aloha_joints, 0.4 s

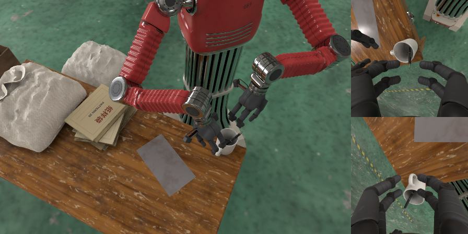R joints 39 43 -28 116 -119 101 25, 496 -234 148, 24 21 -95, -90 -31 -30, 34, tips 18 -25 147, 18 25 147, -18 25 147, -18 -25 147. L joints 74 9 -72 101 -116 93 -165, 458 -101 178, 18 -23 -96, -30 91 -28, 35, tips 18 26 130, 18 -26 131, -18 -26 131, -18 26 131. Torso joints 454. Camera 818 -486 1015, -47 17 -86, 34 94 -1
[1.292, 0.152, -1.265, 1.768, -2.017, 1.625, -2.888, 0.28, 0.018, 0.026, 0.130, 0.018, -0.026, 0.131, -0.018, -0.026, 0.131, -0.018, 0.026, 0.131, 0.688, 0.745, -0.494, 2.032, -2.084, 1.769, 0.430, 0.27, 0.018, -0.025, 0.147, 0.018, 0.025, 0.147, -0.018, 0.025, 0.147, -0.018, -0.025, 0.147, 0.454]

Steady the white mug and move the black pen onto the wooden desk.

[1.284, 0.152, -1.274, 1.769, -2.032, 1.612, -2.886, 0.25, 0.018, 0.022, 0.130, 0.018, -0.023, 0.131, -0.018, -0.023, 0.131, -0.018, 0.023, 0.131, 0.675, 0.743, -0.503, 2.023, -2.099, 1.750, 0.422, 0.27, 0.018, -0.025, 0.147, 0.018, 0.026, 0.147, -0.018, 0.026, 0.147, -0.018, -0.025, 0.147, 0.454]
